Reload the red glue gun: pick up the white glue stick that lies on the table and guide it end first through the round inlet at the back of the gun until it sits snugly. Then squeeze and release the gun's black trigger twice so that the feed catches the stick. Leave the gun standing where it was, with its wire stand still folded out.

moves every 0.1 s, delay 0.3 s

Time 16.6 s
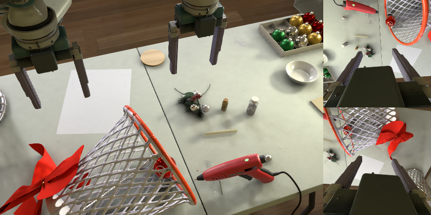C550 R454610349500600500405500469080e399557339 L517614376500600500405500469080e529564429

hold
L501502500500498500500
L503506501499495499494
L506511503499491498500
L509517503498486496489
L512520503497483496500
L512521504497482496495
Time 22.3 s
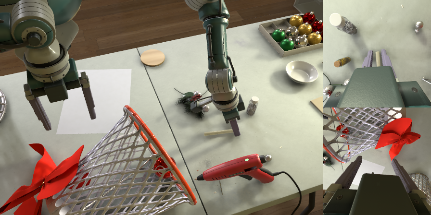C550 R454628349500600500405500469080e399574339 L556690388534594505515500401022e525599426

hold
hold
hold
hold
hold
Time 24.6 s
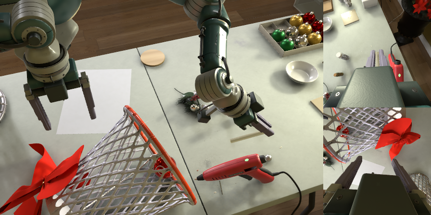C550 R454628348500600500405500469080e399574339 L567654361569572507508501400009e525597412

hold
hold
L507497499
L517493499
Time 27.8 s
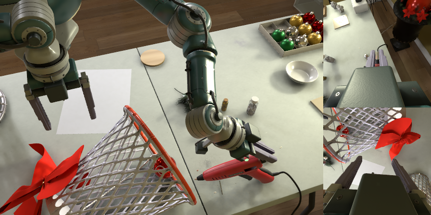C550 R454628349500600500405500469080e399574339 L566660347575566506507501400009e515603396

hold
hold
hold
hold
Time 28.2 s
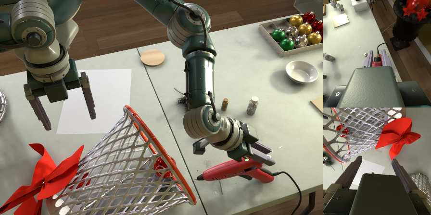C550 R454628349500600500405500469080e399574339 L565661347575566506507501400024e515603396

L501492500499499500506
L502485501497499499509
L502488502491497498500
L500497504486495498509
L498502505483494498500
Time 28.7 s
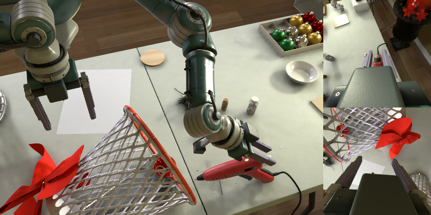C550 R454628349500600500405500469080e399574339 L565659347575566506508500400024e516603396

L499503505482494498503
L499503505481494497500
L499502505481493497503
L498502505481493497500
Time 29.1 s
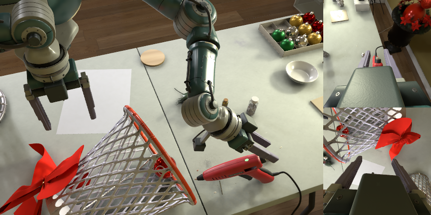C550 R454628349500600500405500469080e399574339 L565657349577564498514480403039e519602402

L499502504482494498503
L499502505482494498500
L499502505481494498503
L500505505481494500500
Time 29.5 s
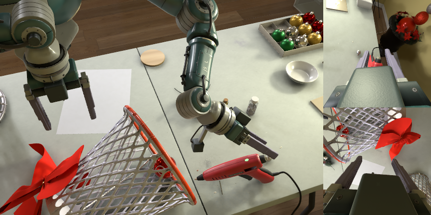C550 R454628348500600500405500469080e399574339 L565658351580559488521454414045e521604409

L501508505481495503503
L502510504483496507500
L503512503484498511503e501502519
L504513502485500513500e501502521
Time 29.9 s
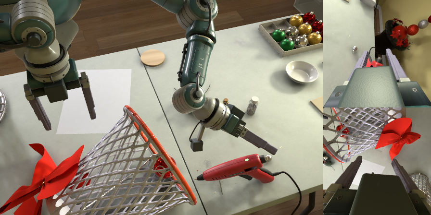C550 R454628349500600500405500469080e399574339 L564660353582554480527433431051e521606415

L505514502487501514503e500501521
L505514501487502515500e500500519
L504514501487502515500e499501518
L502514501486502514500e498503517
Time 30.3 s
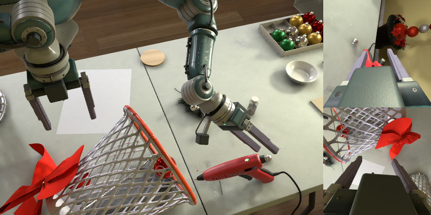C550 R454628349500600500405500469080e399574339 L566665354574560469540425448057e522607422

L499513500485502513504e495506517
R500500500 L495512500483502510500e492510518
L491510500482502508500e486517519
L487509500481502505500e479525520
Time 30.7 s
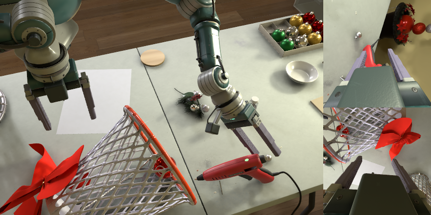C550 R454628349500600500405500469080e399574339 L567671354559567455554426461060e521607430

L486507501481502503500e471531519
L485507501480502502500e464534516
L486506501481501502503e463531510
L486505502482501502500e466526504
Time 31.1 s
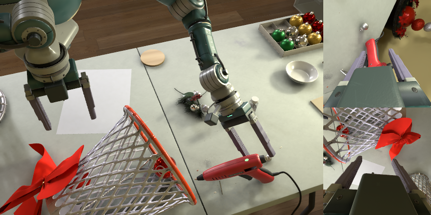C550 R454628349500600500405500469080e399574339 L563675354551558437561424479061e516613438

L487504501484501501500
L491503501488501501500
L494501500492501500500
hold
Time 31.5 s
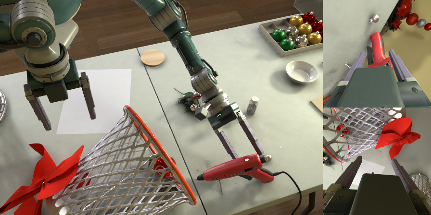C550 R454628349500600500405500469080e399574339 L557677355548542423563423498062e502626442

hold
L500500499
hold
hold
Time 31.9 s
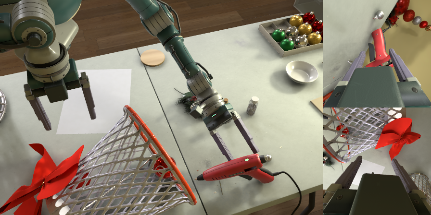C550 R454628349500600500405500469080e399574339 L555678355548534419563423505064e497629442

hold
L504503493
L508506486
L511507482
L510507483500500501500
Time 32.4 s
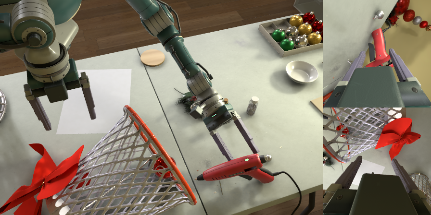C550 R454628349500600500405500469080e399574339 L555678355548534419563423505064e497629441

L509507485
L507505488e508497482
L504503493e505497490
Le502499497
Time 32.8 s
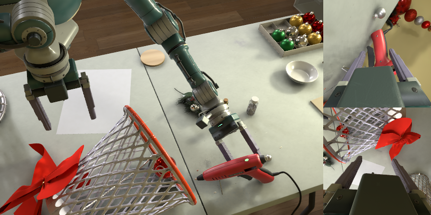C550 R454628349500600500405500469080e399574339 L559681348547534419564423505064e500629433

hold
L500500500500500500487
hold
hold
hold
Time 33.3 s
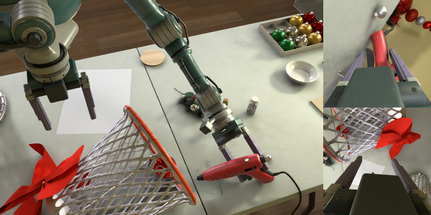C550 R454628349500600500405500469080e399574339 L561682346547534419564423505064e502629428

L500499500
hold
hold
hold
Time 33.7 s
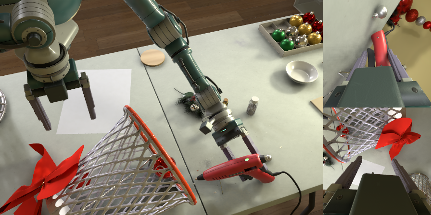C550 R454628349500600500405500469080e399574339 L561682346547534419564423505053e502629428

hold
L501498500500500500490
L503497500500500500490
L504496500500499500490
L503495500
L502497500499500500490
L501498500499500500490
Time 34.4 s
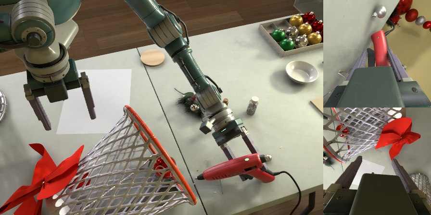C550 R454628349500600500405500469080e399574339 L561681346547535419564423504052e502628428

L501499500499500500490
hold
L500499500500500500490
L500499500500500501490
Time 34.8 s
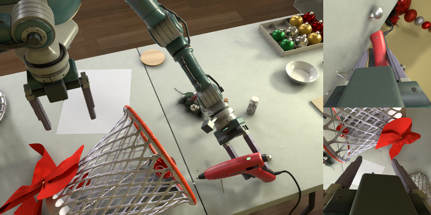C550 R454628349500600500405500469080e399574339 L562680346548534419564423505048e503628428

L500499500500500501490
L500500500500500500490
L500500500500500500490
L500500500499500500490
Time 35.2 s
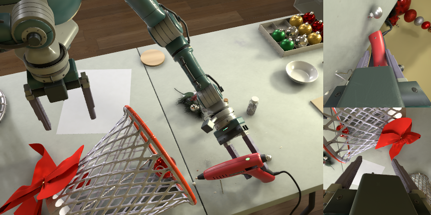C550 R454628349500600500405500469080e399574339 L562680346548534419564423505041e503628428

L500499500499500500490
L500499499500500500490
L500499499500500500490
L501499500500500500513
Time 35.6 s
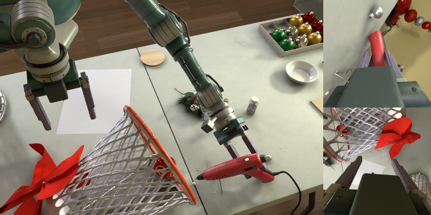C550 R454628349500600500405500469080e399574339 L562680346548534419564423505038e503628428

hold
hold
hold
hold
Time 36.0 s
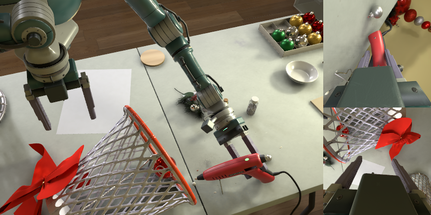C550 R454628349500600500405500469080e399574339 L562680346548534419564423505038e502628428

hold
hold
hold
hold
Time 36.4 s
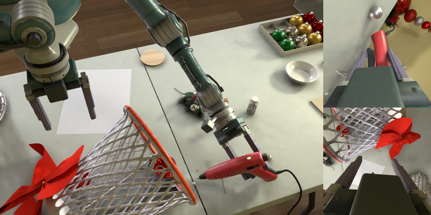C550 R454628349500600500405500469080e399574339 L562680346548534419564423505053e502628428

hold
hold
hold
hold
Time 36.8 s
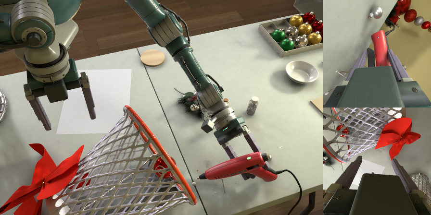C550 R454628349500600500405500469080e399574339 L562680346548534419564423505053e503628428

L501499499500500500490
L501499499500500500490
L500499500500500500490
hold
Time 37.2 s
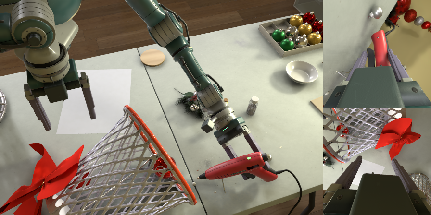C550 R454628349500600500405500469080e399574339 L562680346548534419564423505053e503628428

hold
L501500500499500501490
L501500500499500501490
L500499500500500500490
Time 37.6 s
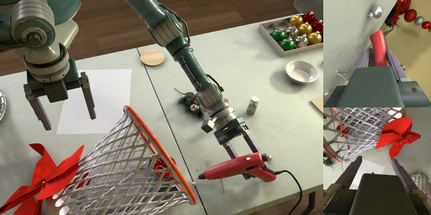C550 R454628349500600500405500469080e399574339 L562680346548534419563423505048e503628429

L500499500500500500490
L500499500500500500490
L501499499500500500490
L500499499500500500490
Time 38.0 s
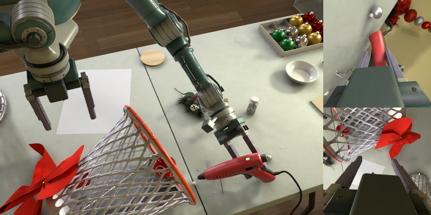C550 R454628349500600500405500469080e399574339 L562680346548534419564423505041e503628428

L500500500500500500490
L500500500500500500490
L500499500499500500513
hold
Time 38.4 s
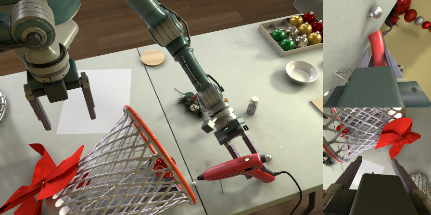C550 R454628349500600500405500469080e399574339 L562680346548534419564423505038e503628428

hold
L501500500
hold
hold
L500500500500500501500
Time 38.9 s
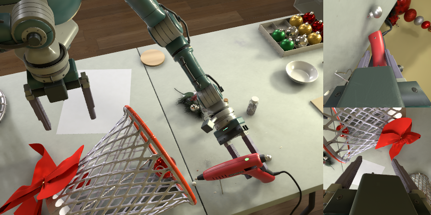C550 R454628349500600500405500469080e399574339 L562680346548534419563423505050e502628428

L499501500500500502500
L498502500500500503500
L497503500
L498502500500500501508
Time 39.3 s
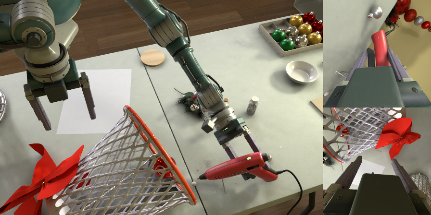C550 R454628349500600500405500469080e399574339 L562680346548534419564423505053e503628428

hold
hold
hold
hold
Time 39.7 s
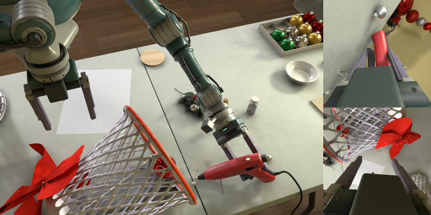C550 R454628349500600500405500469080e399574339 L561681346547535419566425505053e503628428

L499501500
hold
hold
hold
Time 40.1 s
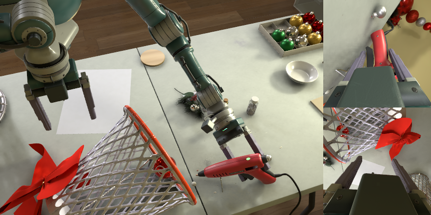C550 R454628349500600500405500469080e399574339 L561681346547535419566425505061e503628428

hold
hold
hold
L500501500
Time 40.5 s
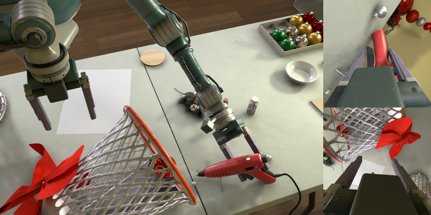C550 R454628349500600500405500469080e399574339 L561681346547535419566425505061e503628428

hold
hold
hold
hold
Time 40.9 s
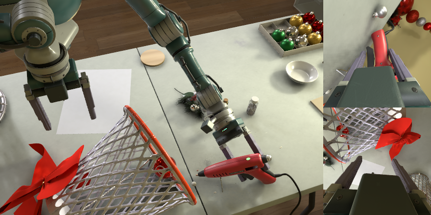C550 R454628349500600500405500469080e399574339 L561681346547535419566425505061e503628428

hold
L498499506
L496497513
L494495520
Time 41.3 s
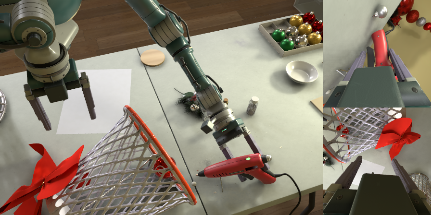C550 R454628349500600500405500469080e399574339 L561681346547535419566425505061e503628428

L493493523
L493484522
L494475520
L495470516
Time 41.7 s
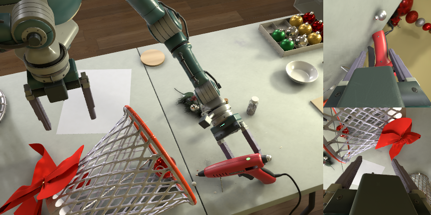C550 R454628349500600500405500469080e399574339 L559680350547536419566425505061e502628434

L496472513
L497479508
L498486505
L499493502
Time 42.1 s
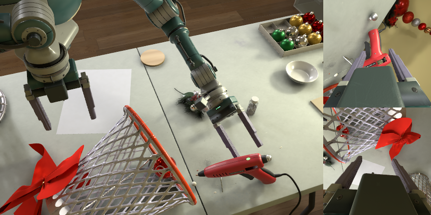C550 R454628349500600500405500469080e399574339 L557672359547536419566425505061e500625447

hold
hold
hold
hold
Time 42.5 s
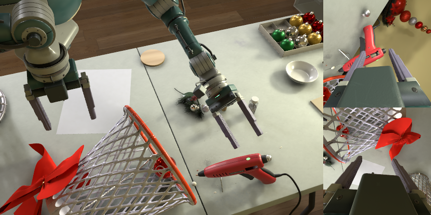C550 R454628349500600500405500469080e399574339 L556665361547536419566425505061e500622453

hold
hold
hold
hold
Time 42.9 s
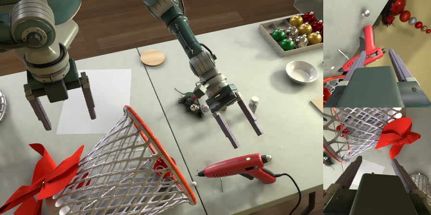C550 R454628349500600500405500469080e399574339 L556665361547535419566425505061e500622453

hold
hold
hold
hold
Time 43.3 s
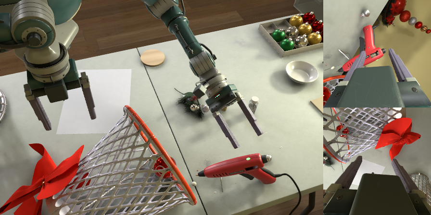C550 R454628349500600500405500469080e399574339 L556665361547535419566425505061e500622453

done
